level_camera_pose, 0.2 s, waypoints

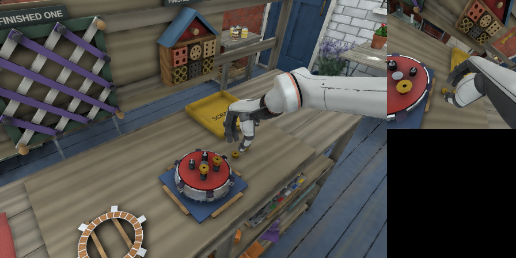R 158 515 576, -1 100 -1, -40 0 92, 29, tips 21 41 177, 34 92 178, 9 92 178, -14 57 94, -30 56 84. Base. Camera 614, 2 63 78, 100 -3 0
R539629394499600499460500592029t500500500i500500500m500500500r500500500l500500500 B500500500

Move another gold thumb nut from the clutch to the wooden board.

R538625391500600500477500597030
